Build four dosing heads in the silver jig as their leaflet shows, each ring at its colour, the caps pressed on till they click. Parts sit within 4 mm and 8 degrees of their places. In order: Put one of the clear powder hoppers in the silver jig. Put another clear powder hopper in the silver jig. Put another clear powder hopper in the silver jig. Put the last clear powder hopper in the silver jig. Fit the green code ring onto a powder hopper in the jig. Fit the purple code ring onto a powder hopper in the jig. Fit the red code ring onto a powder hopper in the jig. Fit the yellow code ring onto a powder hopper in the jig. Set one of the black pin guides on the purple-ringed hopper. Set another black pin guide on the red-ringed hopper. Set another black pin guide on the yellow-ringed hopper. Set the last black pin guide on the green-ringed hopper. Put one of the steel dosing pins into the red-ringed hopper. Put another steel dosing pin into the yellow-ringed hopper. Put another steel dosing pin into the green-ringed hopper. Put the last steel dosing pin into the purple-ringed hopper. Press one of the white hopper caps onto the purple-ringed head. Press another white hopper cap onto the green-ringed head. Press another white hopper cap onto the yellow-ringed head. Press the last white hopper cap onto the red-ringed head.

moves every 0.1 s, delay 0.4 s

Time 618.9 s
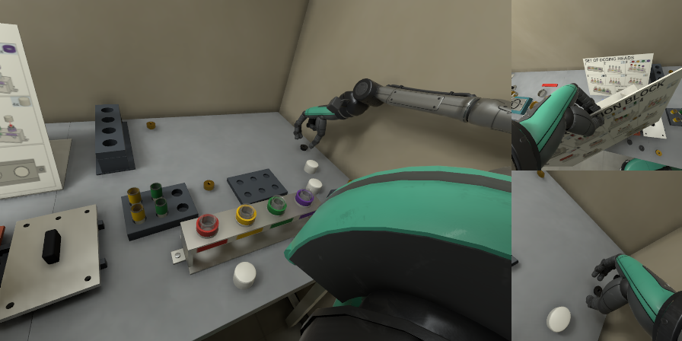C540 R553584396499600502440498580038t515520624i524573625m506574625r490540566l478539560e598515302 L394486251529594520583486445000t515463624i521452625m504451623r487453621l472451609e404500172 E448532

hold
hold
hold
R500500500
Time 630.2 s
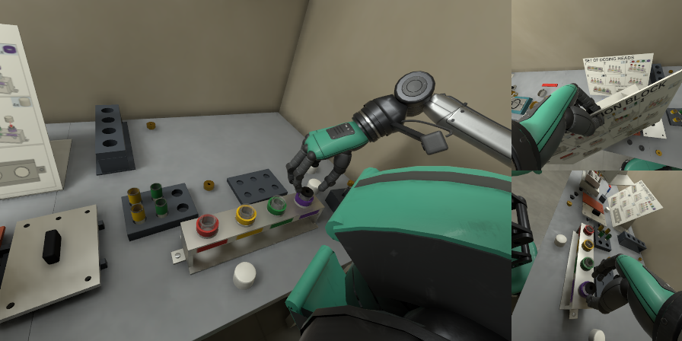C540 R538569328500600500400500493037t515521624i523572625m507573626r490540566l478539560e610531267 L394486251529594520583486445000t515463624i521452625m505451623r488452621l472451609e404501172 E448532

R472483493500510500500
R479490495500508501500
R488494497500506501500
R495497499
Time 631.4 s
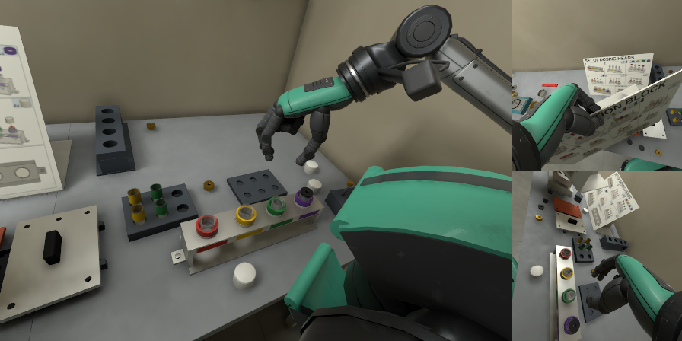C540 R520552324500600500401500516038t515520624i523573625m507574625r490540566l478539560e609531279 L394486251529594520583486445000t515463624i521452625m505451623r488452621l472451609e404501171 E448532

hold
hold
E506499
E528497
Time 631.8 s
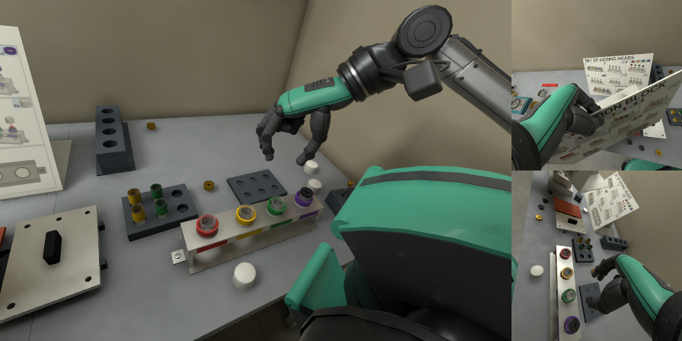C540 R520552324500600500401500516038t515520624i523573625m507574625r490540566l478539560e609531279 L394486251529594520583486445000t515463624i521452625m505451623r488452621l472451609e404501172 E448532

E561493
E596489
E619486
E626486
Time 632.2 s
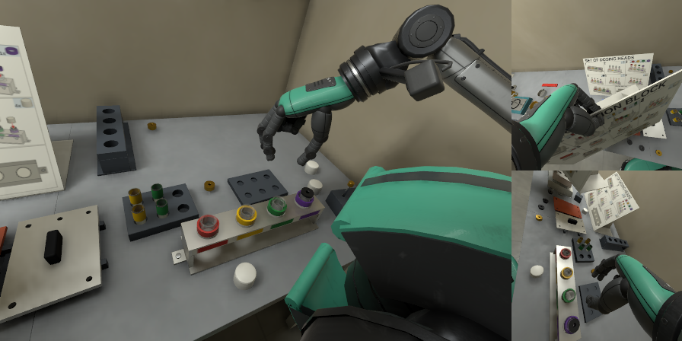C540 R521552324500600500401500517038t515520624i523573625m507574625r490540566l478539560e610531278 L394486252529594519582486445000t515463624i521452625m505451623r488452621l472451609e404501172 E449532

E613488
E582491
hold
hold
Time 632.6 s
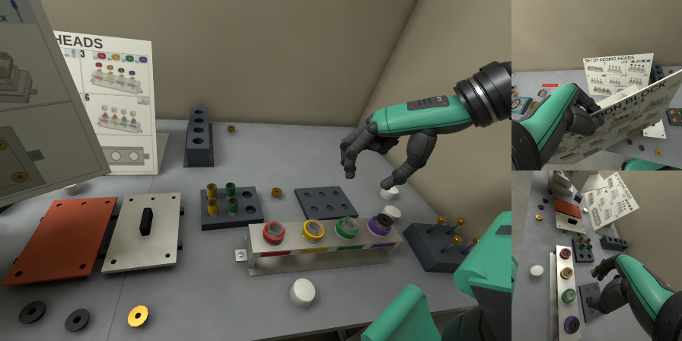C541 R554551309500600500414500551038t515520624i523573625m507574625r490540566l478539560e621530234 L410486287534594508557486419000t515463624i521452625m505451623r488452621l472451609e391500209 E470529

hold
hold
hold
hold
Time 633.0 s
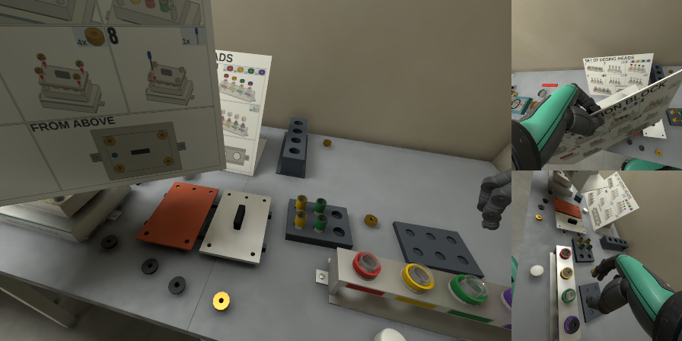C541 R579551285500600500435500576038t515520624i523573625m507574625r490540566l478539560e617531193 L435486312535594496527486405000t515463624i521452625m505451623r488452621l472451609e392500245 E489527

hold
B500500497
B499500490
B497500479
B495500466
B493500455
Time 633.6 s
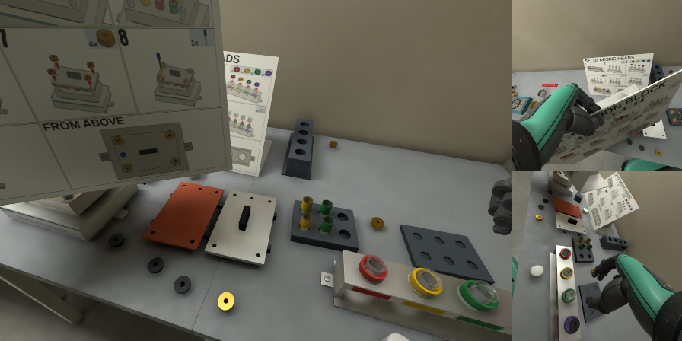C540 R579551284500600500436500577038t515520624i523573625m507574625r490540566l478539560e616531191 L436486313534594496526486404000t515463624i521452625m505451623r488452621l472451609e392500246 E490527

B492501445
B491501436
Li496531480r500503499 B490501428
B489501422
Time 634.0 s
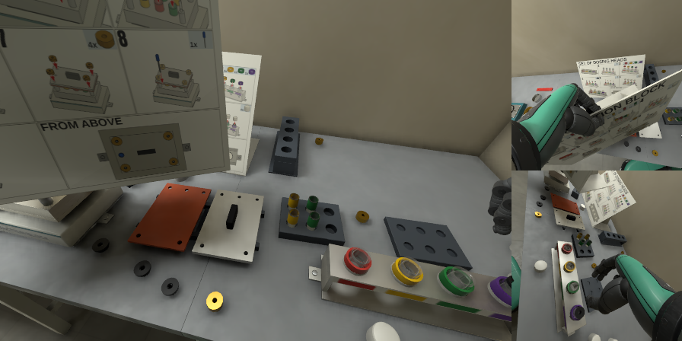C541 R579551284500600500436500577038t515520624i523573625m507574625r490540566l478539560e617530193 L436486313535594496526486404000t515463624i521452625m505451623r488452621l472451609e391500245 E490527

B489501417
Lr501505498 B488501415
B488501415
B488501416
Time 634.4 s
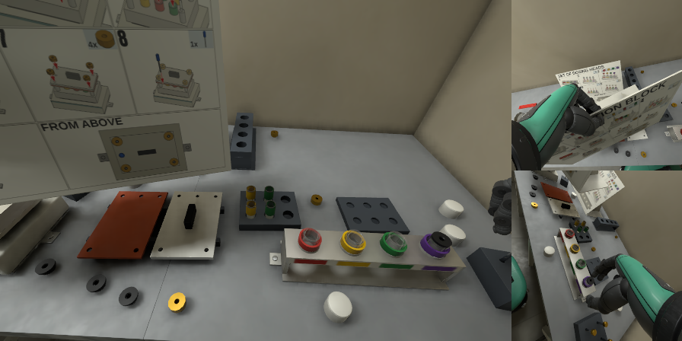C541 R580551284500600500436500577038t515520624i523573625m507574625r490540566l478539560e617530195 L436486313535594496526486404000t515463624i521452625m505451623r488452622l472451609e391500244 E490527

B489501419
B489501424
B490501430
B492501438
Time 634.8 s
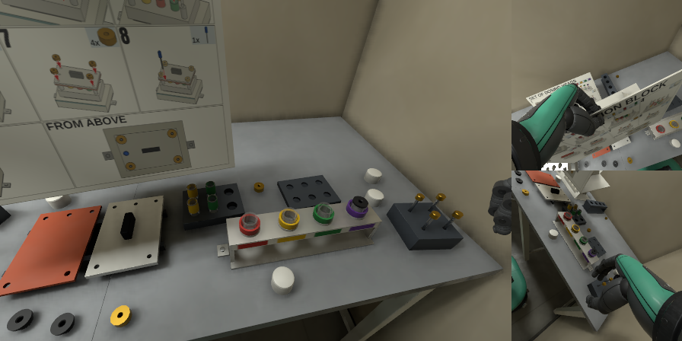C540 R579551284500600500436500577038t515520624i523573625m507574625r490540566l478539560e616531195 L436486313534594496526486404000t515463624i521452625m505451623r488452622l472451609e390500244 E490527

B493501448
B494500459
B495500470
B498500482
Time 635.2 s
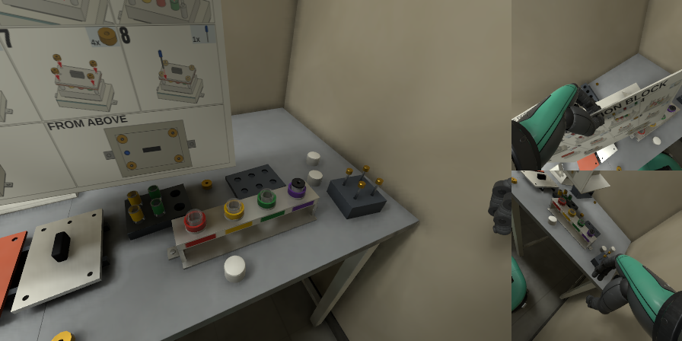C540 R579551284500600500436500577038t515520624i523573625m507574625r490540566l478539560e616531194 L436486313534594496526486404000t515463624i521452625m505451623r488452622l472451609e391500244 E490527

B500501490
B502502488
B504506474
B508509458
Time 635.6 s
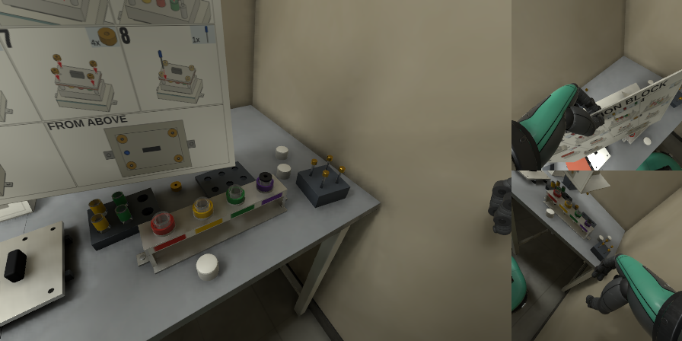C540 R579551284500600500436500577038t515520624i523573625m507574625r490540566l478539560e616531192 L436486313534594496526486404000t515463624i521452625m505451623r488452622l472451609e391500246 E490527

B511512444
B513514434
Lr501506497 B513515427
B514516424
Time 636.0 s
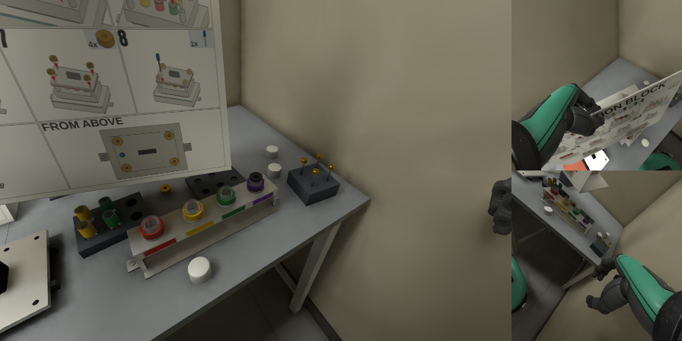C540 R579551284500600500436500577038t515520624i523573625m507574625r490540566l478539560e617531193 L436486313534594496526486404000t515463624i521452625m505451623r488452622l472451609e392500244 E490527

B514516425
B513515429
B511512438
B509510450
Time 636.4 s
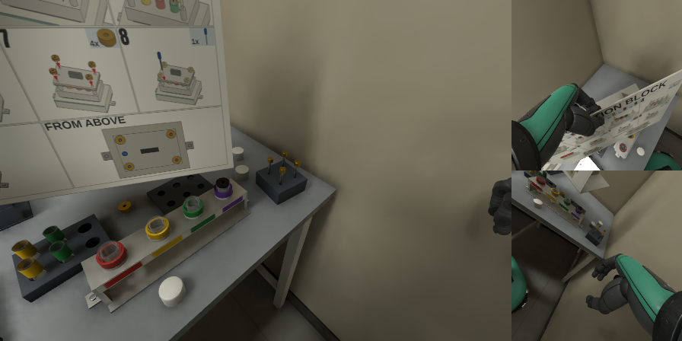C541 R580551284500600500436500577038t515520624i523573625m507574625r490540566l478539560e618530194 L436486313535594496526486404000t515463624i521452625m505451623r487452622l472451609e392500243 E490527

B507508465
B504504481
hold
hold
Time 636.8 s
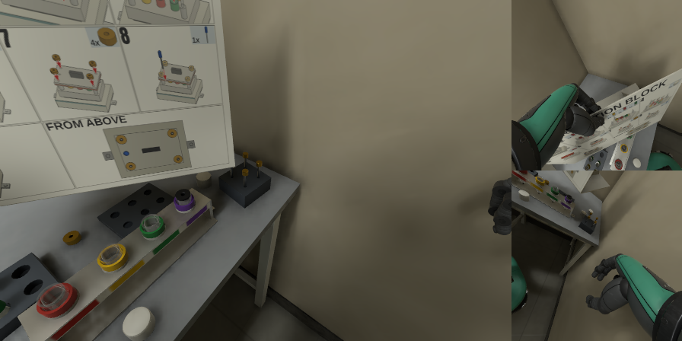C541 R580551284500600500436500577038t515520624i523573625m507574625r490540566l478539560e617531193 L436486313535594496526486404000t515463624i521452625m505451623r487453622l472451609e392500244 E490527

hold
hold
hold
L491503505499496499500
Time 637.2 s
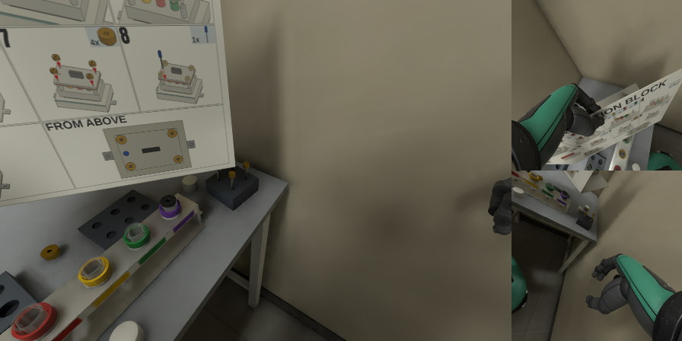C541 R579551284500600500436500577038t515520624i523573625m507574625r490540566l478539560e617531191 L436486313535594496526486404000t515463624i521452625m505451623r487453622l472451609e392500246 E490527

L483508510498492498500
L472514517497487497500
L466518521496484497500
L462520524496482497500t507462480r502507497
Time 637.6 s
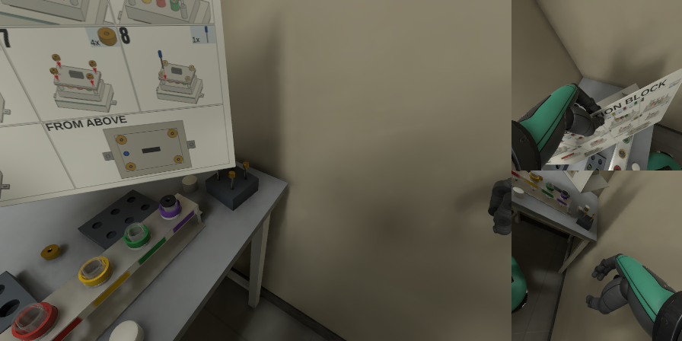C540 R579551284500600500436500577038t515520624i523573625m507574625r490540566l478539560e616531191 L436486313535594496526486404000t515463624i521452625m505451623r487453622l472451609e392500246 E490527

L462520524495481497500
L463520523495481497500
L465520522496481497500
L467522520496482497500m500504498r501505497
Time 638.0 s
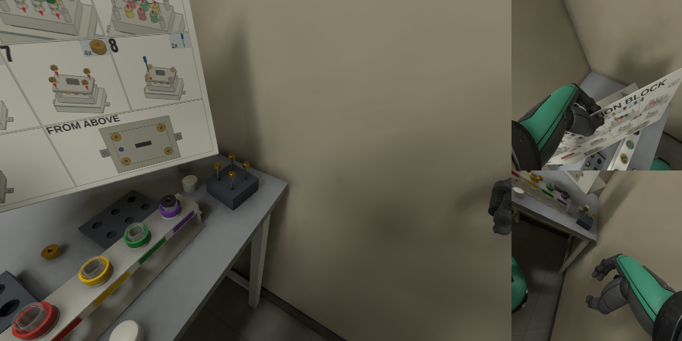C540 R579551284500600500436500577038t515520624i523573625m507574625r490540566l478539560e616531191 L425492320539592498543480412000t515463624i521452625m505451623r487453622l472451609e390503246 E490527

L469524519496483497500e499505501
L470528518497487497500
L471531517498492498500
L473535516499494499500
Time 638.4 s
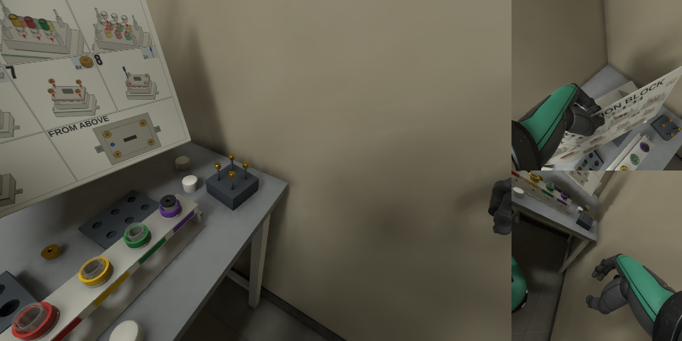C540 R579551284500600500436500577038t515520624i523573625m507574625r490540566l478539560e616531191 L410501330543590503563472427000t516464624i521452625m505452623r488454622l472451609e389506248 E490527

L476535515499495500500
L482530512499496500500
L487521508500497500500
L494510503
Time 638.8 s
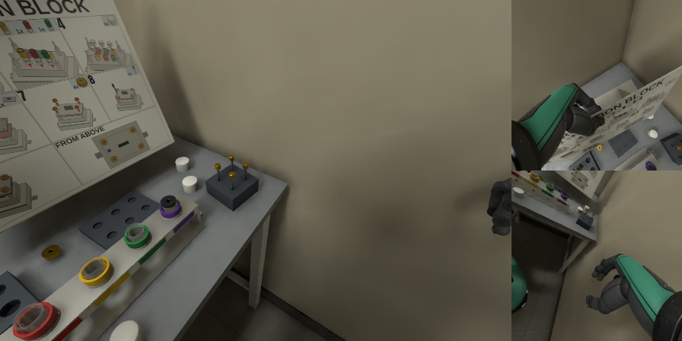C540 R579552285500600500436500577038t515520624i523573625m507574625r490540566l478539560e616531191 L398513337546589506572467439000t516464624i521452625m505452623r488453622l472451609e388510249 E490527

L498502500500499500500
hold
hold
hold
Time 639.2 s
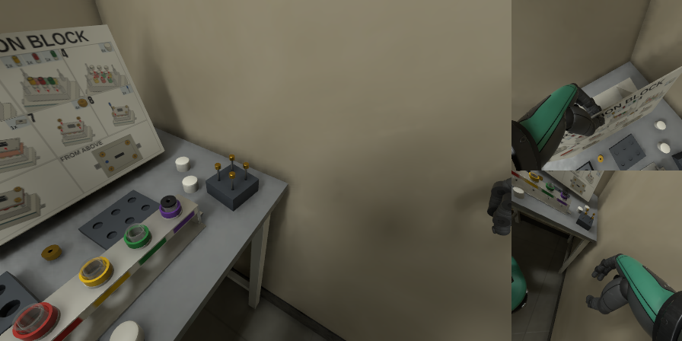C540 R579552285500600500436500577038t515520624i523573625m507574625r490540566l478539560e616531191 L391524342546588508575466443000t516464624i521452625m505452623r488453622l472451609e387515249 E490527

hold
hold
L502498500
L502498500500500499500
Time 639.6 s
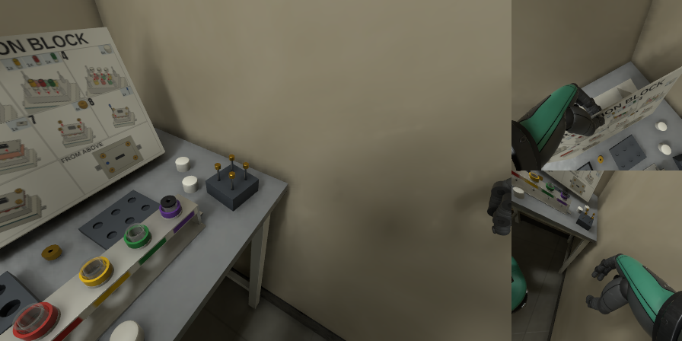C540 R579552285500600500436500577038t515520624i523573625m507574625r490540566l478539560e616531191 L391525342546589508576466444000t516464624i521452625m505452623r488453622l472451609e387515249 E490527

hold
hold
L501506498
L502514498
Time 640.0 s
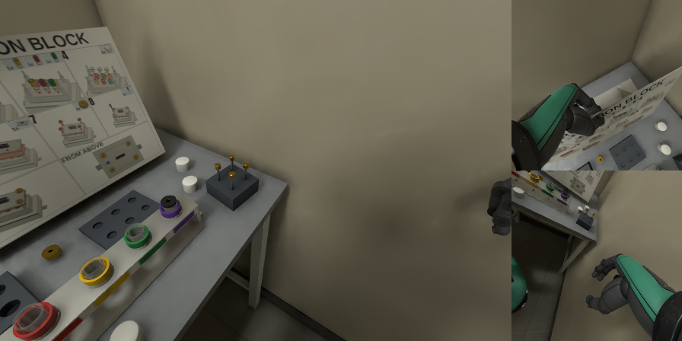C540 R579552285500600500436500577038t515520624i523573625m507574625r490540566l478539560e616531191 L391525342546589508576466444000t516464624i521452625m505452623r488453622l472451609e387515250 E490527

L498519500
L493517503
L489514506
L486510508
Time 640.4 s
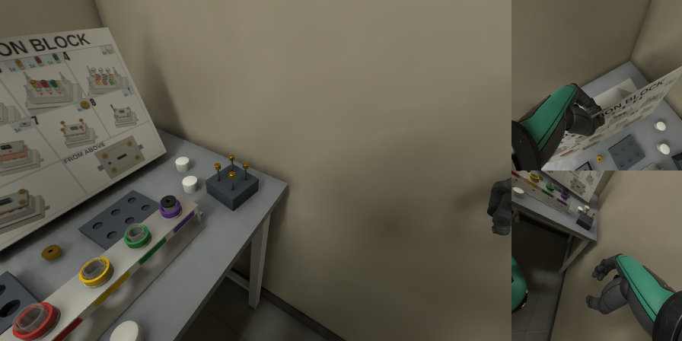C540 R579552285500600500436500577038t515520624i523573625m507574625r490540566l478539560e616531191 L391526342546588508575466444000t516464624i521452625m505452623r488453621l472451609e386516249 E490527

L484510509
L484509509e503499504
L486509508
L488507507
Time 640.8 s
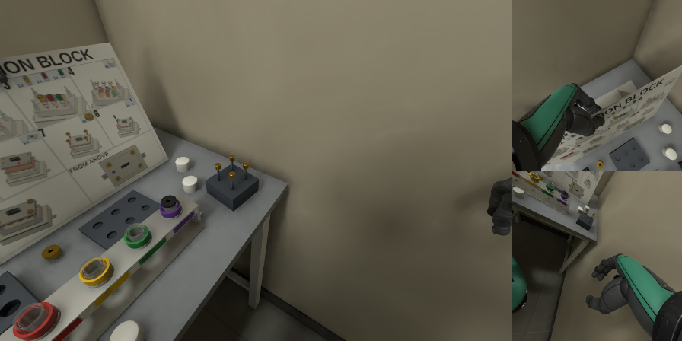C540 R579552285500600500436500577038t515520624i523573625m507574625r490540566l478539560e616531191 L388533343547588508575465444000t516464624i521452625m505452623r488454621l472451609e385519248 E490527

L493503504
hold
hold
hold
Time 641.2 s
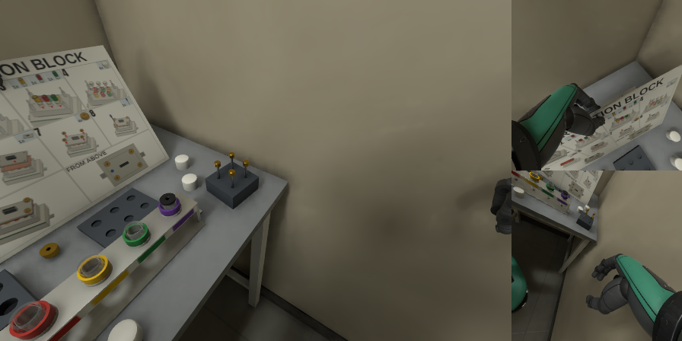C541 R580550284500600500436500577038t515520624i523573625m507574625r490540566l478539560e616530191 L382535346547588508575465444000t516463624i521452625m505452623r488454621l472451609e386518250 E490527

hold
L500500500t502479492i498517492m500502499r500502499
Lt500499500i500501500m500501500r500501500
Lt500501500i500499500m500499500r500499500l500499500
Lt500501500i500499500m500498500r500498500l500498500
Lt500501500i500499500m500497500r500497500l500497500
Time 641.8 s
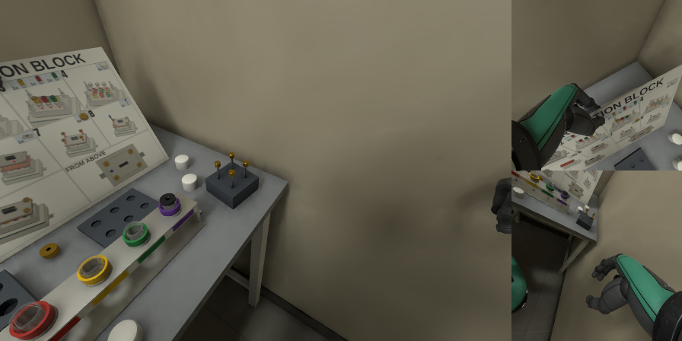C541 R580550284500600500436500577038t515520624i523573625m507574625r490540566l478539560e616530191 L381536347547588508575465444000t516463624i521451625m505452623r488454621l472451609e387518251 E490527

Lt500502500i500498500m500497500r500497500l500496500
Lt500507500i500486501m500490501r500489500l500490500
Lt500513499i500483500m500485501r500485500l499483500
Lt499515500i500480500m500482502r500482500l500481500
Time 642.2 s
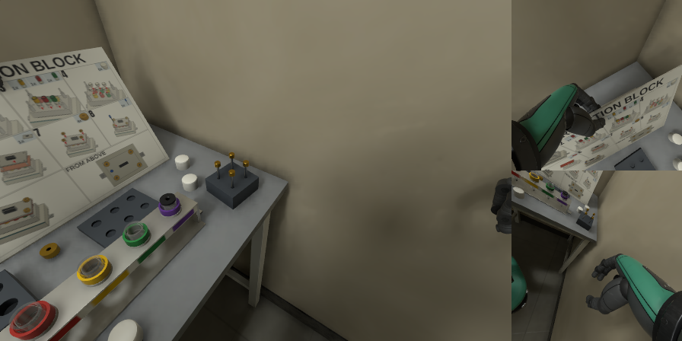C541 R580551284500600500436500577038t515520624i523573625m507574625r490540566l478539560e616530191 L381536347547588508575465444002t516466625i521449626m505450623r488452622l472450609e387518251 E490527

Lt499511500i500486499m499484501r500483500l500486500
Lt499505500l501489500
Lt500501500r500493500
hold
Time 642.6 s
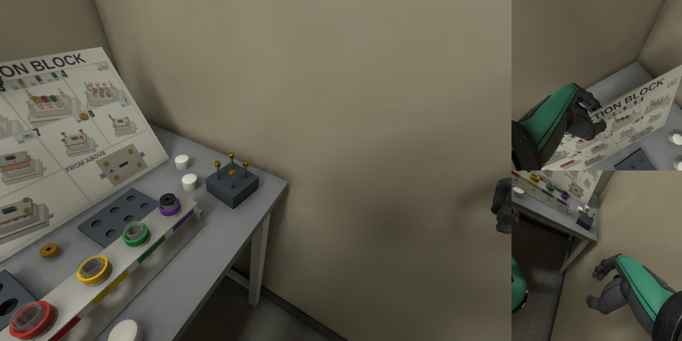C541 R580550284500600500436500577038t515520624i523573625m507574625r490540566l478539560e616530191 L381536347546588508575465444025t516475624i521435626m505437624r488439622l471436610e387518251 E490527

hold
hold
hold
hold
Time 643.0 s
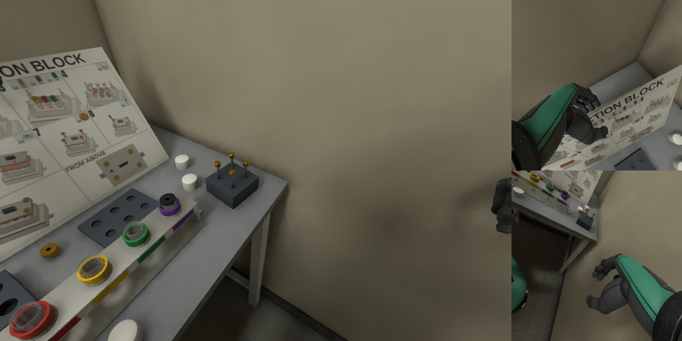C541 R580550284500600500436500577038t515520624i523573625m507574625r490540566l478539560e616530191 L381536347546588508575466444044t515483624i521424625m504424625r488424622l472422610e387518251 E490527

hold
hold
hold
L500499500
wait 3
L499498500
L498495501
L496489502
L494485503
L493480505
L491477506
L494474503500501501500
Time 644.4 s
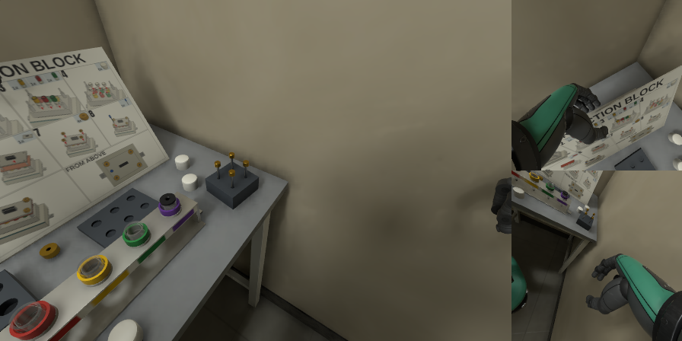C541 R580550284500600500436500577038t515520624i523573625m507574625r490540566l478539560e616530191 L381535347547588508575465444044t515483624i521424625m504424625r488424622l472422610e387518252 E490527

L498473495501503502500
L503473485502506504500
L506474476502509505500
L507479471502511506500
